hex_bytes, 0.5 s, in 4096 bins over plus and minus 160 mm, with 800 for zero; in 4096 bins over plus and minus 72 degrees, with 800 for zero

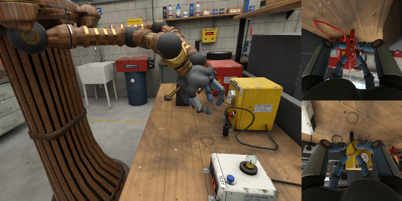R 212 264 577, 56 82 15, 36 -40 84, 49, tips 0 -35 179, 35 0 179, 0 34 179, -35 0 179. L 337 312 979, 42 65 63, -81 58 -6, 50, tips 0 35 179, 34 0 179, 0 -35 178, -35 0 178. Camera 442, -2 38 93, 100 6 0

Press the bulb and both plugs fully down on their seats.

802808802800800800BF280080080080080080080080080080080080077D76D61375089F802BE2800800800800800800800800800800800800
